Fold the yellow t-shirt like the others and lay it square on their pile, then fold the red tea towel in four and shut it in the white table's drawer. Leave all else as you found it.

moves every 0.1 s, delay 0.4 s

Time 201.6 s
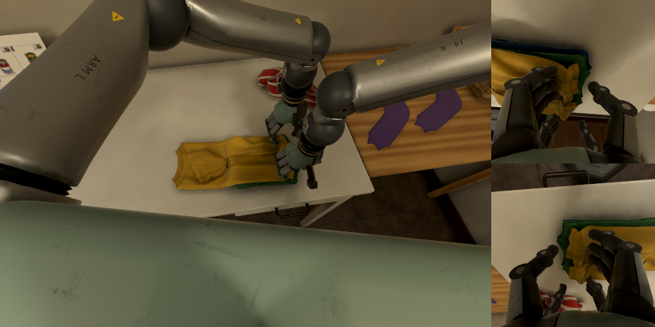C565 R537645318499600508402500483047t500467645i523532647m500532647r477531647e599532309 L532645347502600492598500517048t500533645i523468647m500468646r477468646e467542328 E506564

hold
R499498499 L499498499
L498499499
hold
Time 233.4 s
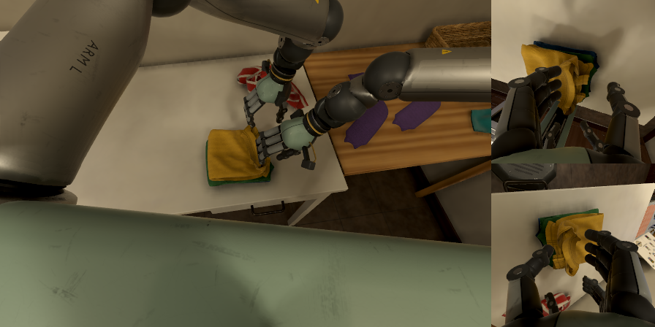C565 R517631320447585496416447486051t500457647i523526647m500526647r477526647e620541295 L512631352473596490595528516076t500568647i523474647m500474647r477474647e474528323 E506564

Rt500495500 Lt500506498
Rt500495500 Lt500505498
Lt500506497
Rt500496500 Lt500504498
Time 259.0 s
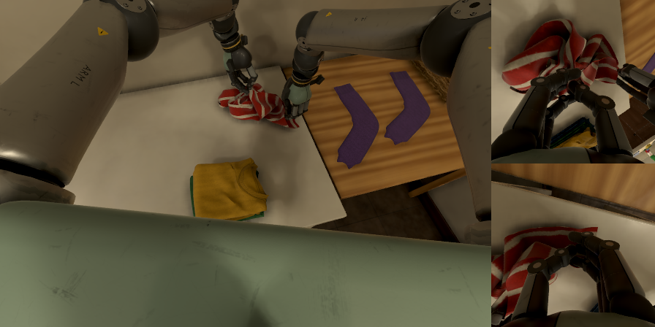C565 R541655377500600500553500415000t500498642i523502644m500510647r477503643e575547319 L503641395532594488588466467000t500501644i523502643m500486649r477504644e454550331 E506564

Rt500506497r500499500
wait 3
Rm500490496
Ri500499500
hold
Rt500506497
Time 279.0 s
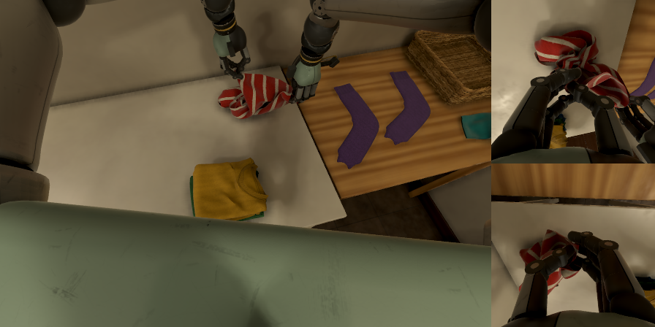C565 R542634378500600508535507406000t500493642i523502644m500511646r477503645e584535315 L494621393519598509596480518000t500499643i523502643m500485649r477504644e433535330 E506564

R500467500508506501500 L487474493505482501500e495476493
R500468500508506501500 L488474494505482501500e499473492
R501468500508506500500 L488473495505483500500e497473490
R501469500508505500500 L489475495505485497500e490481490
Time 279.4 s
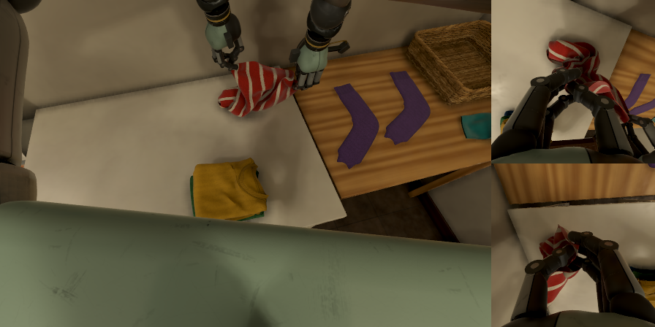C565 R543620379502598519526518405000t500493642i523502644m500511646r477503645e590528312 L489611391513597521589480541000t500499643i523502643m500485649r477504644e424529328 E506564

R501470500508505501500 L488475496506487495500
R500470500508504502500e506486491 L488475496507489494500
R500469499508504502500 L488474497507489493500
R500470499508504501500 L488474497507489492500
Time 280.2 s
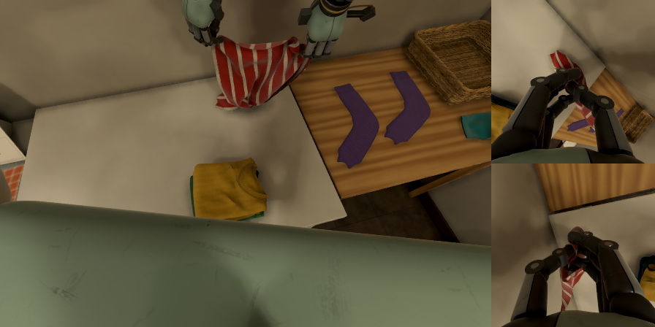C565 R543592381503591542511541410000t500493642i523502644m500511646r477503645e598514304 L478588388507591541560463571000t500499643i523502643m500485649r477504644e412513319 E506564

R502470499509504501500 L489473500508488492500
R500470499508504502500e501488492 L488473500507488493500
R501473499508504502500e499484491 L489474501507489493500
R501475500508504501500e497482490 L490475501507490493500
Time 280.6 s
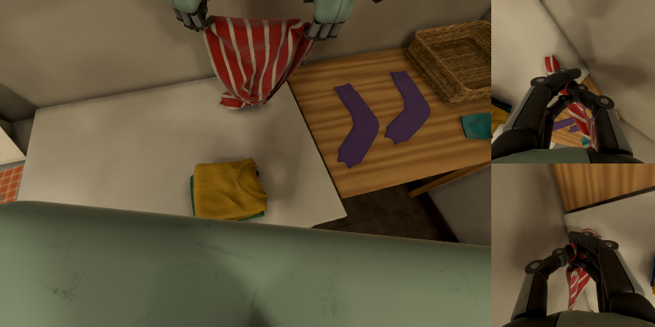C565 R543580381504585553504553415000t500493642i523502644m500511646r477503645e600509300 L473577388510585552542449575000t500499643i523502643m500485649r477504644e403511314 E506564

R501477500507504501500e497486492 L491478501506491494500
R501481499505503501500e498492494 L493482501505493496500e498492493
R501487499504502501500 L495488501504495497500e500490493
R502491499503501500500 L498491500502497498500e500491495
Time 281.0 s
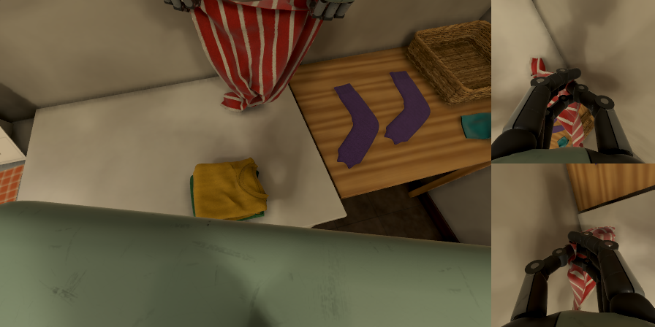C565 R544567382505577563498563423000t500494642i523502644m500511646r477503645e601504296 L468566389509577563522437574000t500499643i523502643m500485649r477504644e397510310 E506564

L499495499501498499500e501495498
hold
hold
hold
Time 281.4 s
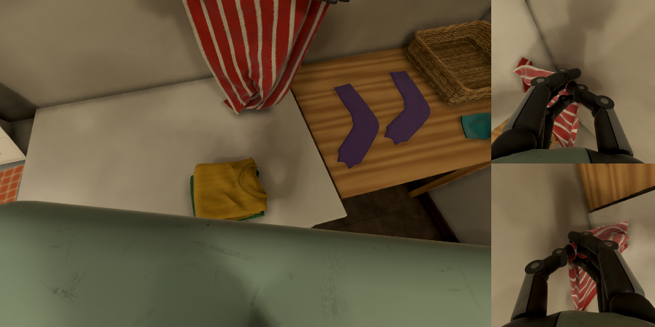C565 R544559382507572569493570429000t500494642i523502644m500511646r477503645e601499293 L465558391507571570509430571000t500498643i523502643m500485649r477504644e395506306 E506564

hold
R500499498
L501498499
R501499498
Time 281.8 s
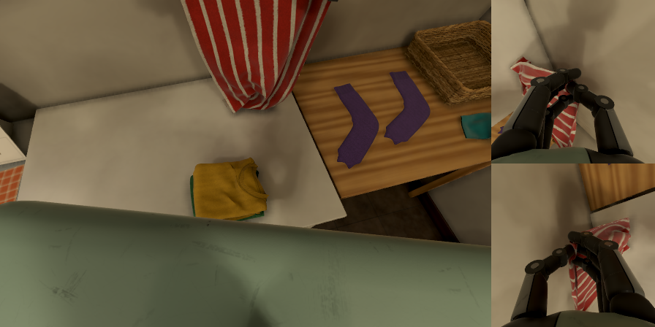C565 R544558382508571570494571429000t500494642i523502644m500511646r477503645e601498292 L464557391507571570507429570000t500498643i523502643m500485649r477504644e395505305 E506564

L501499499
hold
hold
hold
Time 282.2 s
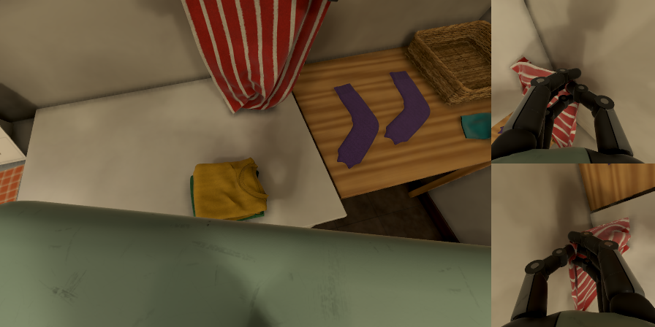C565 R544558382508571570494571429000t500494642i523502644m500511646r477503645e601498292 L464557391507571570507429570000t500498643i523502643m500485649r477504644e395505305 E506564

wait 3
E498488
E492465
E487441
E485433
E488447
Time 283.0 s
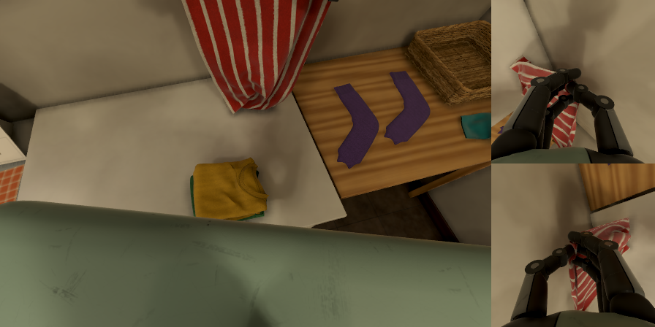C565 R544558382508571570494571429000t500494642i523502644m500511646r477503645e601498292 L465557391507571570507429570000t500498643i523502643m500485649r477504644e395505305 E506564

hold
hold
hold
hold
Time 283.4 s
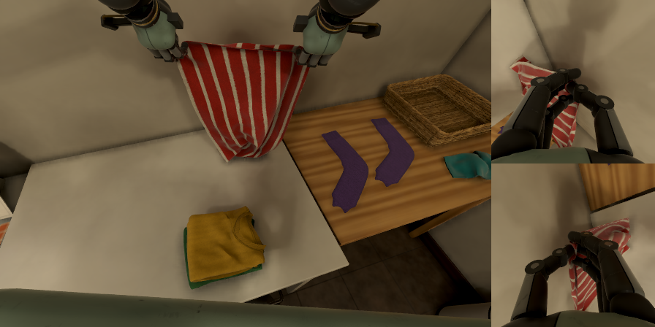C551 R537562381504571570497571429000t500494642i523502644m500511646r477503645e598502294 L457561385503571571504429571000t500498643i523502643m500485649r477504644e392509296 E503551

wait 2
R500496498501500501500 L500494499501500500500
R501492498502500501500 L499488499502500500500
R502485498503501500500 L499479498503500500500
R503480498505501500500 L498473498504500499500
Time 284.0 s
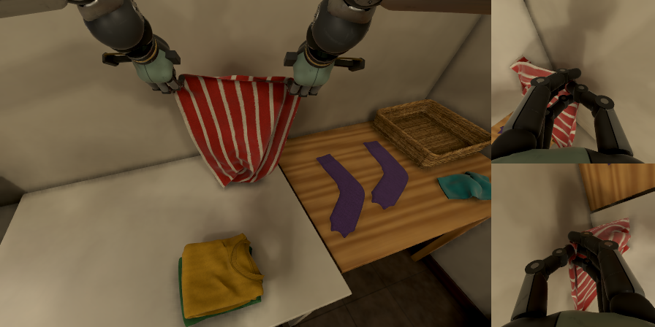C547 R535563380503571571498571429000t500494642i523502644m500511646r477503645e597504294 L454562384502571571503429571000t500498643i523502643m500485649r477504644e391510293 E502547

R502478498505500500500 L497471498505500499500
R503478499505500500500 L497469498505500500500
R503478499505500500500 L498470499505500500500
R503478499505500500500 L499470500505500500500e501491493
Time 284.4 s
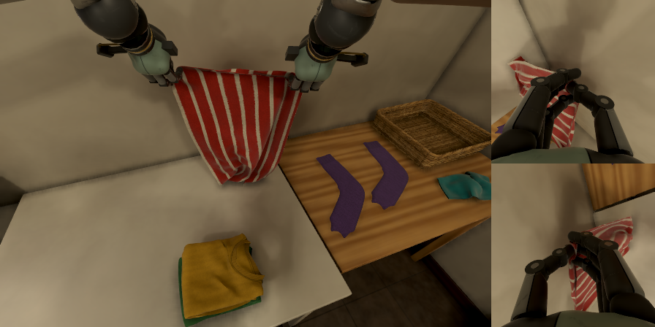C547 R535559380503568573498573432000t500494642i523502644m500511646r477503645e597503293 L454556383503568573503427568000t500498643i523502643m500485649r477504644e390509292 E502547

R503478499505500500500 L498469499505499500500e502487490
R503479499505501500500t500508496 L498470498505499500500e503484488
R503484498504501500500e499492493 L498478498504500500500e502489490
R502489498503500500500r500498499e499492493 L498485498
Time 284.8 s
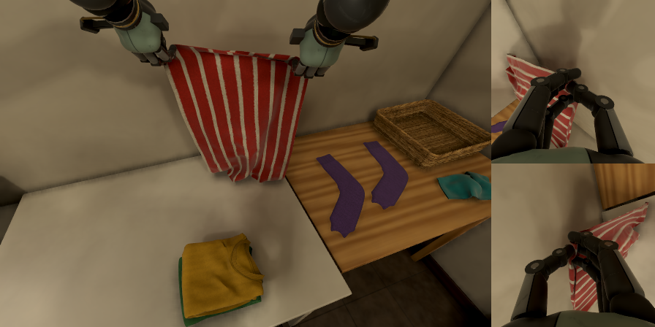C547 R536549380503563578498578437000t500494642i523502644m500511646r477503645e599500290 L453543384503563578502422563000t500498643i523502643m500485649r477504644e389506289 E502547

L498493499
hold
hold
hold
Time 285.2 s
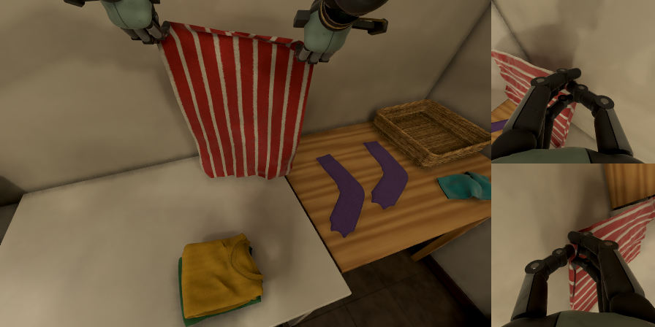C547 R536541380503558582497582442000t500493642i523501644m500511646r477504645e599497287 L452532384503558582502418558000t500498643i523502643m500485649r477503644e390500284 E502547

hold
R502499498
L499499498
hold
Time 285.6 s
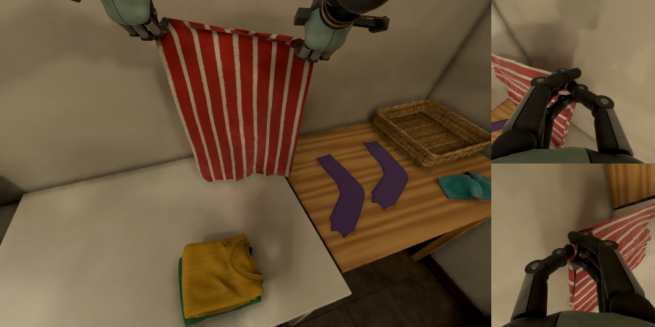C547 R536541381503557582498582443000t500493642i523501644m500511646r477504645e599496286 L452531384503558582502418558000t500498643i523502643m500485649r477503644e390500283 E502547

hold
hold
hold
hold
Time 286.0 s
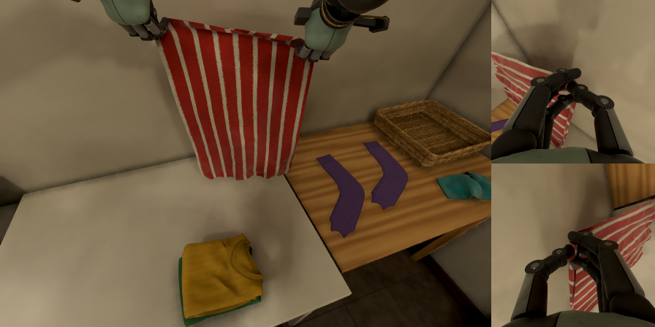C547 R536541381503557582498582443000t500493642i523501644m500511646r477504645e599496286 L452531384503558582502418558000t500498643i523502643m500485649r477503644e390500283 E502547

hold
hold
hold
hold
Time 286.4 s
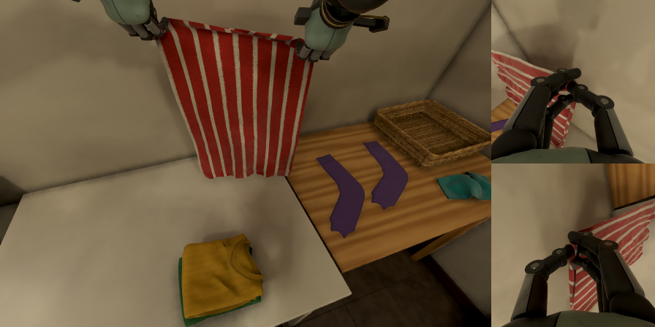C547 R536541381503557582498582443000t500493642i523501644m500511646r477504645e599496286 L452531384503558582502418558000t500498643i523502643m500485649r477503644e390500283 E502547

hold
hold
hold
hold
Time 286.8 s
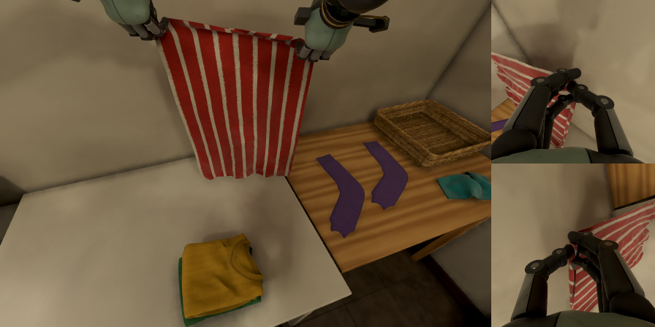C547 R536541381503557582498582443000t500493642i523501644m500511646r477504645e599496286 L452531384503558582502418558000t500498643i523502643m500485649r477503644e390500283 E502547

hold
hold
hold
hold
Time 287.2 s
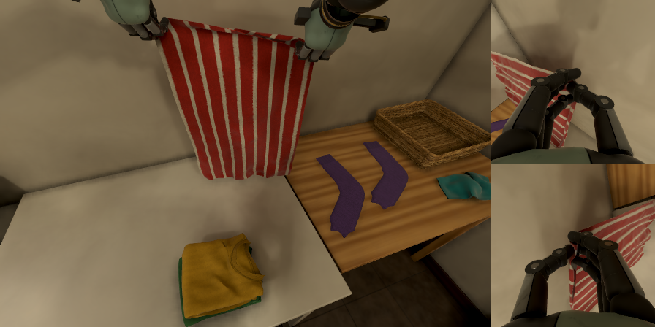C547 R536541381503557582498582443000t500493642i523501644m500511646r477504645e599496286 L452531384503558582502418558000t500498643i523502643m500485649r477503644e390500283 E502547

hold
hold
hold
hold
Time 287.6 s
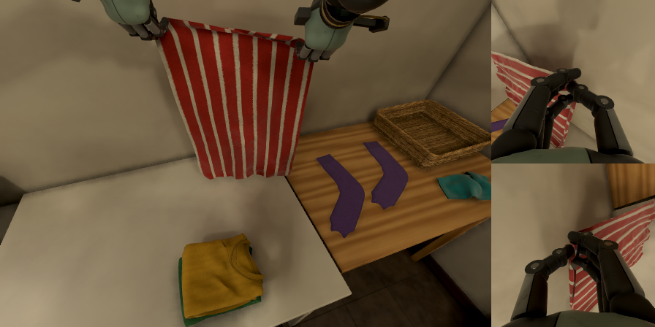C547 R536541381503557582498582443000t500493642i523501644m500511646r477504645e599496286 L452531384503558582502418558000t500498643i523502643m500485649r477503644e390500283 E502547

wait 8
R500500499 L501500499
R499500499 L503500499
hold
R500500498
hold
hold
hold
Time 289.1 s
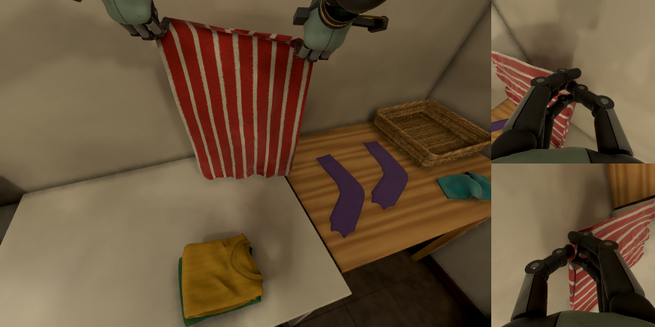C547 R536541381503557582498582443000t500494642i523501644m500511646r477504645e599496286 L452531384503558582502418558000t500498643i523502643m500485649r477503644e391500284 E502547

hold
B497504503
B492511508
B486520514
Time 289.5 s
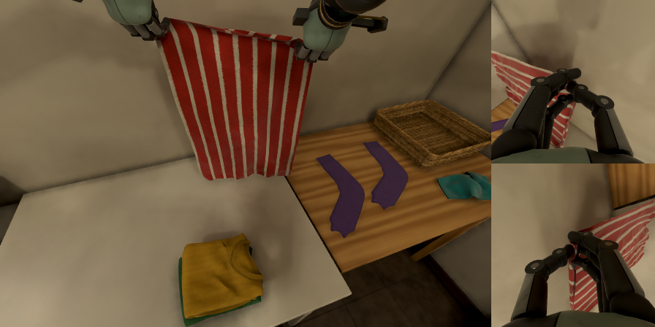C547 R536541381503557582498582443000t500494642i523501644m500511646r477504645e599496286 L452531384503558582502418558000t500498643i523502643m500485649r477503644e391500284 E502547

L494498495501500499500 B479529521
B472538527
B467544532
B465547535
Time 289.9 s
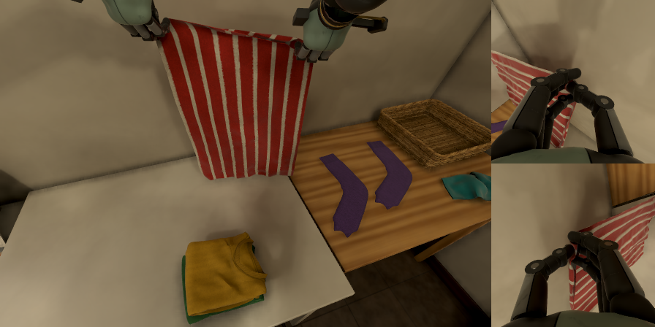C548 R535541380502557582497582443000t500494642i523501644m500511646r477504645e598496286 L452531383503558581503419558000t500498643i523502643m500485649r477503644e390499284 E502547

B463550538
B462551538
B461552538
B462550537
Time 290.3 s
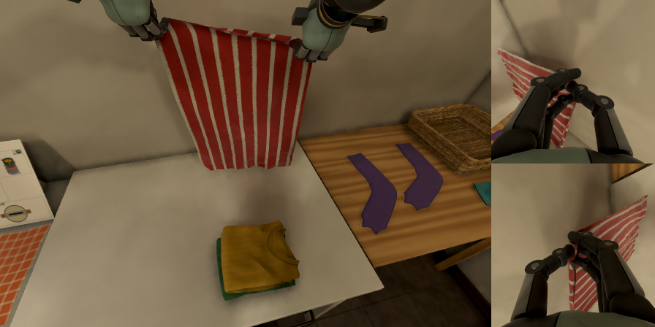C547 R535541380503557582498582443000t500494642i523501644m500511646r477504645e602496286 L452531383503557582502418557000t500498643i523502643m500485649r477503644e394500286 E502547

B464547535
B469541531
B474535526
B480528520
